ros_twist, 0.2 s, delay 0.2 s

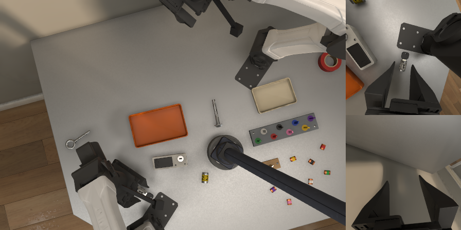R 297 -243 181, 51 12 -85, -9 99 8, 75. L 134 226 44, -31 3 -95, -3 100 4, 41. Camera 147 49 989, 4 -6 -100, -83 -55 0

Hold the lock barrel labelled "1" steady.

right_twist: {linear: {x: 0.000, y: 0.000, z: 0.000}, angular: {x: 0.00, y: 0.00, z: 0.00}}
right_gripper: {position: 0.075}
left_twist: {linear: {x: -0.001, y: 0.002, z: -0.047}, angular: {x: -0.01, y: 0.00, z: -0.03}}
left_gripper: {position: 0.041}
